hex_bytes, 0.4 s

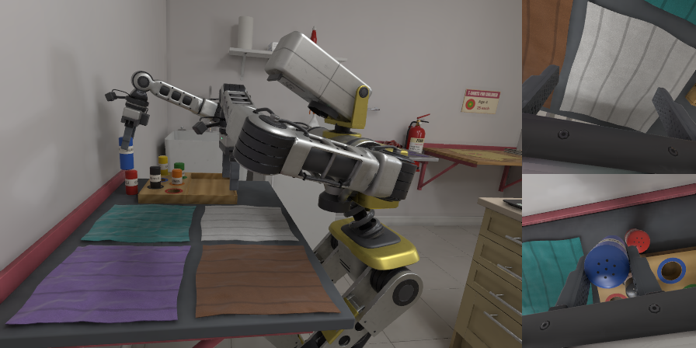R -426 179 984, -25 97 -5, -20 0 98, 42. L -68 214 770, 0 100 0, -27 0 96, 110. Base. Camera 363, 2 25 97, 100 -6 0

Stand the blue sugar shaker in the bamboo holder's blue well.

746B457C0800800800ACE800800800800800800000800800800
